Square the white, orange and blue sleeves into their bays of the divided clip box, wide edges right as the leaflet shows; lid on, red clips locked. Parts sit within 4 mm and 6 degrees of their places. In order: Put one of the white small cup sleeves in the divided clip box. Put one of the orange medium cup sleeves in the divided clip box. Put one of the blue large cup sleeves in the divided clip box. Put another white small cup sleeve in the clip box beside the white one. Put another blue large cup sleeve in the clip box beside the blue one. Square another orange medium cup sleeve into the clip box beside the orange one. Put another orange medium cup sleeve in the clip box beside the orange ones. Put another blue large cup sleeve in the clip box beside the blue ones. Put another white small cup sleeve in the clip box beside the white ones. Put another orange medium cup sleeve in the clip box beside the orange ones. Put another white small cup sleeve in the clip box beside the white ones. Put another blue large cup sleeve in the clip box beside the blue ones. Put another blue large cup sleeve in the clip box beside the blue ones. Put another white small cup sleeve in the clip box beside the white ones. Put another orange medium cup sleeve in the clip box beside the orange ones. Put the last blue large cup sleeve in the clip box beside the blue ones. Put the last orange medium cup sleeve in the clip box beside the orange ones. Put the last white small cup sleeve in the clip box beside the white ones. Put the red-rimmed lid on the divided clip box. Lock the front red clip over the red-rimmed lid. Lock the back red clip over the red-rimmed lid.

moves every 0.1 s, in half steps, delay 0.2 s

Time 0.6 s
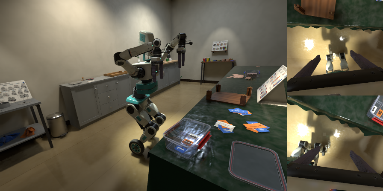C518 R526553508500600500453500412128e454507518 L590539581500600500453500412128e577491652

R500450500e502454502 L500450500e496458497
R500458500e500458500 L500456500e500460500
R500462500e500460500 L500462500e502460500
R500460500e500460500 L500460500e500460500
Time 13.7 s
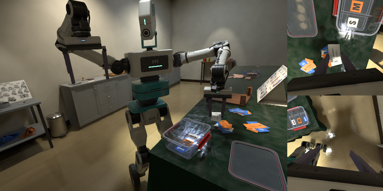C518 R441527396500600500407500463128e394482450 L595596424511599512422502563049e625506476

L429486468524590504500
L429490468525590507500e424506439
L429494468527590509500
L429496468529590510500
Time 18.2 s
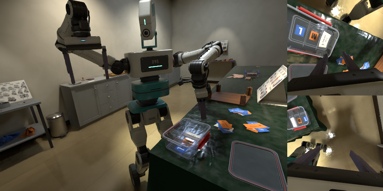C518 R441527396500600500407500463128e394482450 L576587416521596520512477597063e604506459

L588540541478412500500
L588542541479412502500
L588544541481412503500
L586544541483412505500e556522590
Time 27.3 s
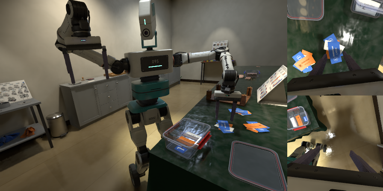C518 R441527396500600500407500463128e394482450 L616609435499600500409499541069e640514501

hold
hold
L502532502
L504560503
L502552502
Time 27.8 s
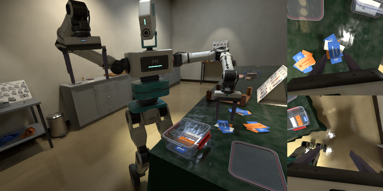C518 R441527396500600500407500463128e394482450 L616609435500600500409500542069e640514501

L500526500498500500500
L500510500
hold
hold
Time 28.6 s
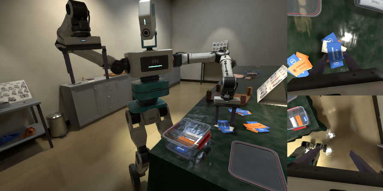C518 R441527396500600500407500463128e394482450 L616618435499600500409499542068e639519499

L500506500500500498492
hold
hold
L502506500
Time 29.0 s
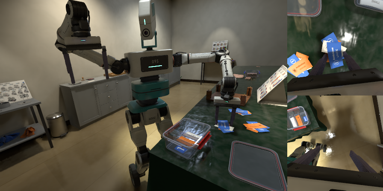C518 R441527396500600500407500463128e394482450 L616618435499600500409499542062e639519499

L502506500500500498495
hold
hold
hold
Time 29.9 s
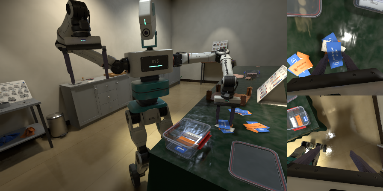C518 R442527396500600500407500463128e394482450 L616616435499600500410499543059e639517499

L440438407491568506500
L436450396489568506500e460488423
L432460396487568504500e453490424
L424466396483568503500
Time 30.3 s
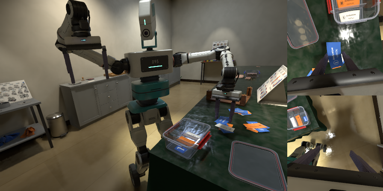C518 R441527396500600500407500463128e394482450 L605601420495600495435500576059e635513490

L417474401482568501500
L407482409482568501500
L397488421480568500500e439508437
L384496445478566498500
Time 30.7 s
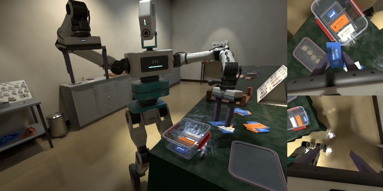C518 R441527396500600500407500463128e394482450 L589594398488599489482508598059e624513473

L375500470478566496500
L374506500478566496500
L380508522478564496500e482502488
L404506533480552498500e489496492
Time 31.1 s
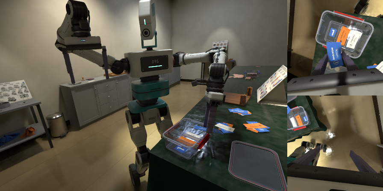C518 R441527396500600500407500463128e394482450 L564592385483597483532522592059e611515462

L435504530486538497500
L466504518494520499500
L488504508
hold
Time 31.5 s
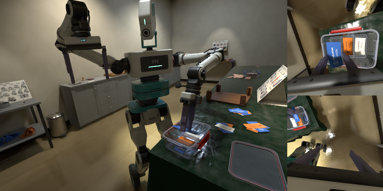C518 R441527396500600500407500463128e394482450 L542593391478595477566532568059e608515460

hold
hold
L492538490500500500507
L483572483
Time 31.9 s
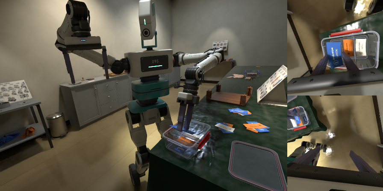C518 R441527396500600500407500463128e394482450 L541594392477595477568532566059e608515460

L483568484
L490542490
L495520495
hold
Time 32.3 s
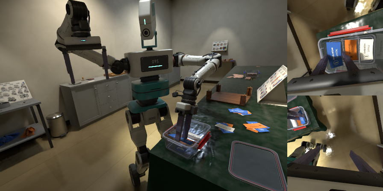C518 R441527395500600500407500463128e394482450 L538607389477595478568532566059e603524457

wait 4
L500500500500500500510
L500500500500500500503
hold
hold
hold
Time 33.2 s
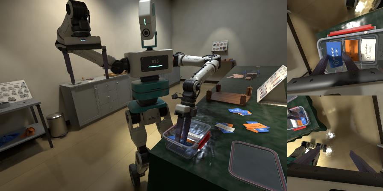C518 R441527396500600500407500463128e394482450 L538607388477595477568532566063e603524456

hold
hold
L505482505e507482503
L510462510
L513440515
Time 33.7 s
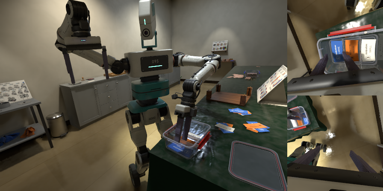C518 R441527396500600500407500463128e394482450 L537607388477595477568532566062e603524456

L523430521500500500496
L555438531503502496500
L587458545508504491500e557466545
L612482556510506488500e559474552
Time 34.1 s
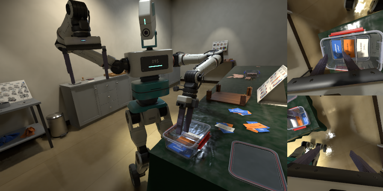C518 R441527396500600500407500463128e394482450 L541596391477595477568533566062e608517460

L626502565512508488500e565486563
L634516568512508488500e563494567
L634526566513506486500
L630534565513506486500
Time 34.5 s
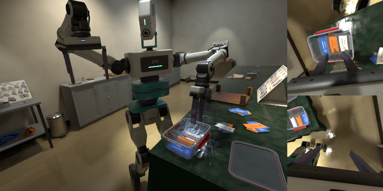C518 R441527396500600500407500463128e394482450 L564590403483597483572524565058e622511472

L630542565513508486500
L626550565513508486500e535514560
L619554559512506488500e526512548
L593550546510506490500
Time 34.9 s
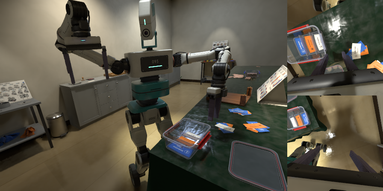C518 R441527396500600500407500463128e394482450 L593597417492599492577511562058e633514487

L565542533508504491500
L533526517
L511508504
hold
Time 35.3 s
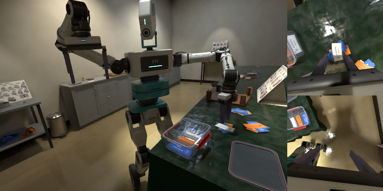C518 R442527396500600500407500463128e394482450 L614609428499600500580500559058e638517496

hold
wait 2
L498532500
L498560498
L500552498
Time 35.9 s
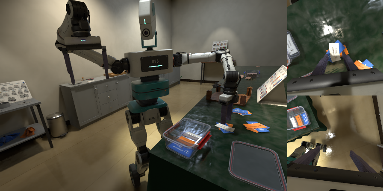C518 R441527396500600500407500463128e394482450 L615610428500600500580500559058e638518495

L500526498
L500510500
hold
hold
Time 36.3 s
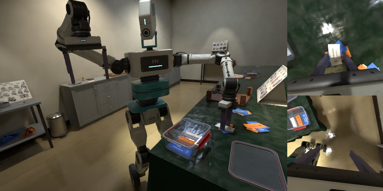C518 R441527396500600500407500463128e394482450 L615618428500600500580500559058e637522494

L500506500500500500492
hold
hold
hold
L500506502500500500495
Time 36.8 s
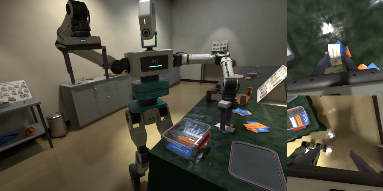C518 R441527396500600500407500463128e394482450 L615618428500600500580500559054e637522493

hold
hold
hold
L500494502500500500490
Re500502500 L496476499e498482498
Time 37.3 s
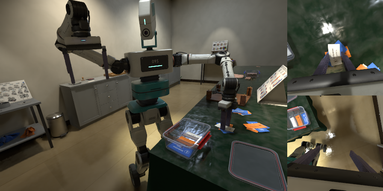C518 R441527396500600500407500463128e394482450 L615618428500600500580500559050e637522494

L474440489505498495500
L441416481512494488500
L411416467517492483500
L388426458518492481500e416456386
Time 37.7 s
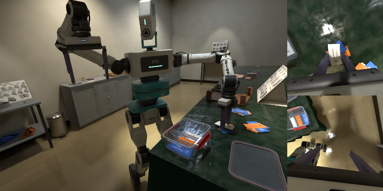C518 R442527396500600500407500463128e394482450 L612612427501600501580498560049e636518492

L374442454518492481500
L369458453516492481500
L365476452516492481500e351500394
L367490450514492480500
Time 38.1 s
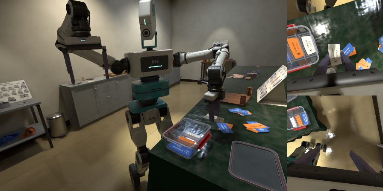C518 R441527396500600500407500463128e394482450 L586595418516597516574477564049e612510463

L389502461511494484500
L422510473506498489500
L460510484
L489506494500500500500
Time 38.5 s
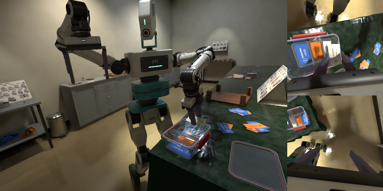C518 R441527395500600500407500463128e394482450 L560593408528592528566460564049e581515449

L500502498
hold
hold
L512538510500500500506
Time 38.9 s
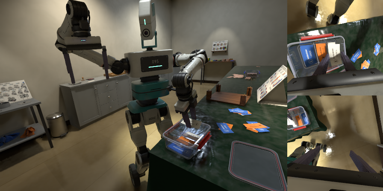C518 R442527396500600500407500463128e394482450 L557594407529591529565459564049e578516448

L525570521e528528503
L523566521e526522505
L514540513
L505520505
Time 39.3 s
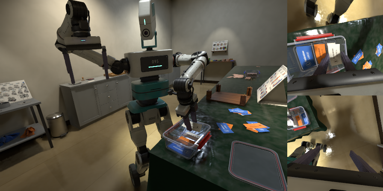C518 R441527396500600500407500463128e394482450 L559602409529591529565459564049e581519449

L502506500
hold
hold
hold
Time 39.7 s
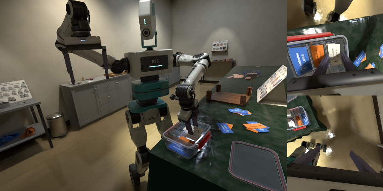C518 R441527396500600500407500463128e394482450 L561607411529591529565459564050e583521449

hold
L500500500500500500510
L500500500500500500503
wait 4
L495482495
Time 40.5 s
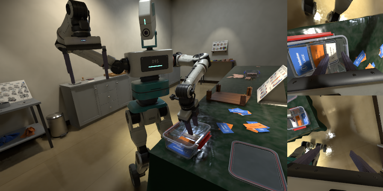C518 R441527396500600500407500463128e394482450 L561607411529591529565459564053e583521449

L488462490
L481442482
L477428479
L487418485e482456501
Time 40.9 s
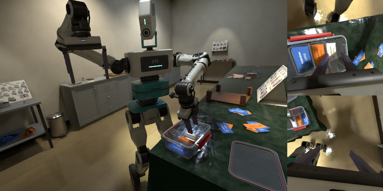C518 R441527396500600500407500463128e394482450 L559602409529591529565459564053e581518449

L500420498498496500515
L530448512487472495500
L559486521477444492500
L578512529471426490500e604476540
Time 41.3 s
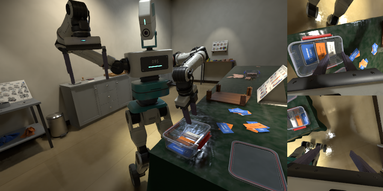C518 R441527396500600500407500463128e394482450 L558585407528592527563461567053e584509450

L583526532469416492500e605478548
L583532532469412494500e601488556
L581536532472412497500e592496560
L582540530474412497500e584504563
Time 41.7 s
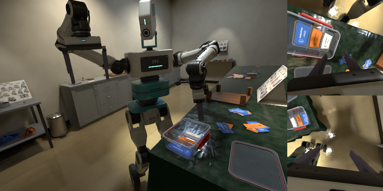C518 R441527396500600500407500463128e394482450 L575588414521596520512478597068e607504461

L582542530476410499500e577508566
L580544529479410502500e570512568
L580544529481410503500e564516571
L578546529483410505500e558522572
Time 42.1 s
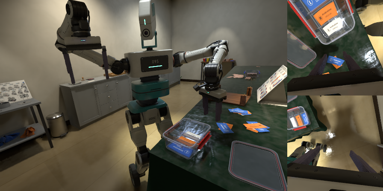C518 R441527396500600500407500463128e394482450 L591596419512598512454495589068e620505472

L574546528484414507500e550524571
L561538522489430506500e536518558
L544528514491448504500e523514541
L523514508495472503500
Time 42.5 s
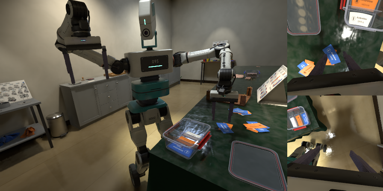C518 R442527396500600500407500463128e394482450 L610607427502600503406501534068e635510490

L507504503
hold
hold
hold
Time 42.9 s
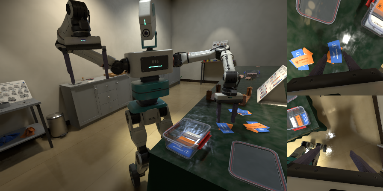C518 R441527396500600500407500463128e394482450 L614609428500600500401500517068e636512493

L500532500
L500558500
L500550500
L500526500
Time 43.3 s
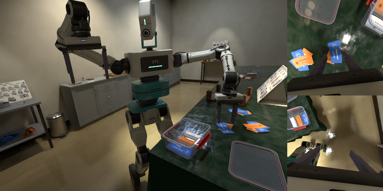C518 R441527396500600500407500463128e394482450 L614612428500600500401500517068e636513492

L500510500
hold
hold
L500506500500498500493
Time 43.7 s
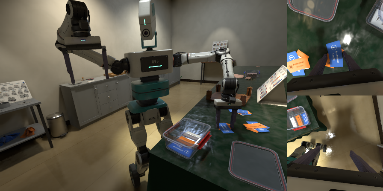C518 R441527396500600500407500463128e394482450 L614619428500600500401500517068e636516491

hold
hold
hold
L502506502502500500496
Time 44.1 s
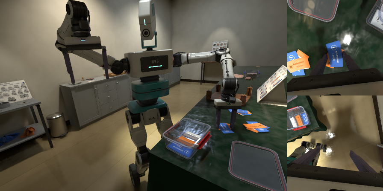C518 R441527396500600500407500463128e394482450 L614619428500600500401500516061e636516491

hold
L500506502500500500496
hold
hold
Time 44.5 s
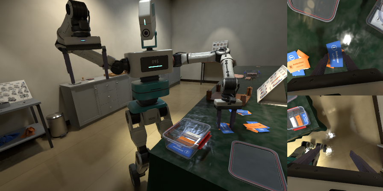C518 R441527396500600500407500463128e394482450 L614619428500600500401500516060e636516491

L502494502502500500490
L496476497500498500500
L478444475497488504500e495472495
L456422451495474507500e486466479
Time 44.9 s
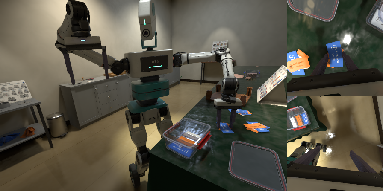C518 R441527396500600500407500463128e394482450 L614618428500600500401500516059e636516491

L441418424494466509500e473470458
L433426402494464511500e460476442
L425436390493462513500e448482429
L417448389491462513500e442492428
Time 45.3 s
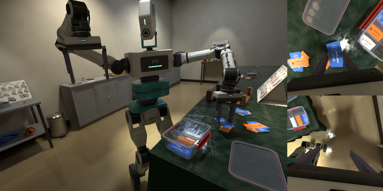C518 R441527396500600500407500463128e394482450 L604601415495600495400495496059e633510486

L406462395491462513500e436498429
L393474408493462515500e431502432
L377486432493462515500e435498445
L363498460495462515500e445500459
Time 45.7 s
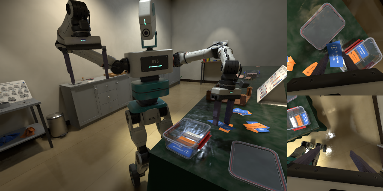C518 R441527396500600500407500463128e394482450 L581590389486598488408483464059e615508466

L360510496495462517500e462494474
L367518526497464518500e474486487
L395518537497472514500
L428514535500480512500
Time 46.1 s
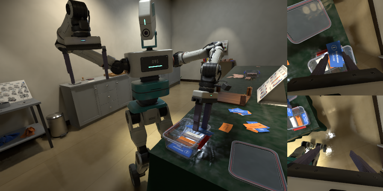C518 R441527396500600500407500463128e394482450 L551592387480596480425472441059e605506460

L463508522500488508500
L488504508
hold
hold
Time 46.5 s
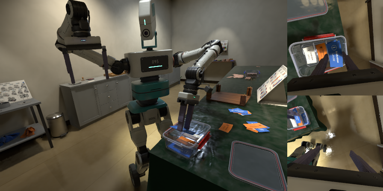C518 R441527396500600500407500463128e394482450 L541594391477595477433468434059e604505459

hold
L492538490500500500507
L483574481
L483570483
L490542490
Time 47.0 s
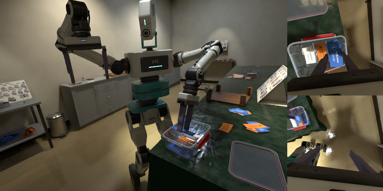C518 R441527396500600500407500463128e394482450 L540599390477595478433468434059e601510456

L496518497
L500506498498500500500
hold
L500500500
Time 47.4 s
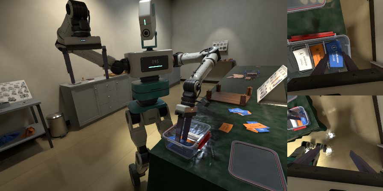C518 R441527396500600500407500463128e394482450 L538608388477595477433468434060e599514455

hold
hold
L500500500500500500510
L500500500500500500503
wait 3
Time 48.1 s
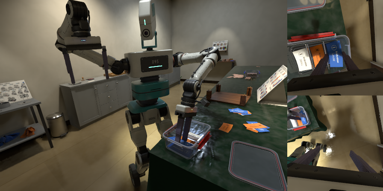C518 R441527396500600500407500463128e394482450 L538608388477594477433467434061e599514455

hold
hold
L505482505e505480505
L510460510
L513438515
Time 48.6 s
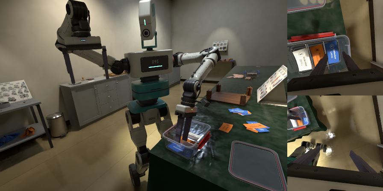C518 R441527396500600500407500463128e394482450 L538607388477595477433467434063e600512455

L523430521500504498500
L555448533500520492500
L587474545501538484500e557476543
L612492556502550480500e564486551
